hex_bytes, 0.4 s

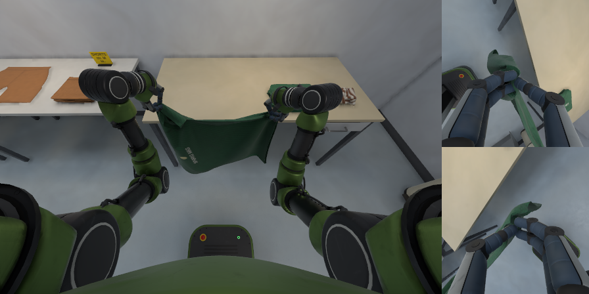R 212 462 454, 0 93 38, 71 26 -65, 0, tips 0 -5 141, 12 7 144, -12 7 144. L -237 410 458, 0 92 38, 42 -35 84, 0, tips 0 6 142, 12 -6 144, -12 -4 144. Base. Head 0 57. Camera 1606, 0 84 54, 100 0 0

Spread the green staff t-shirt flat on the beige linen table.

7AB7CAACE6B36AB7ADFFF80080080080080080080080080087E816B3B98575A795FFF800800800800800800800800800800800800800800
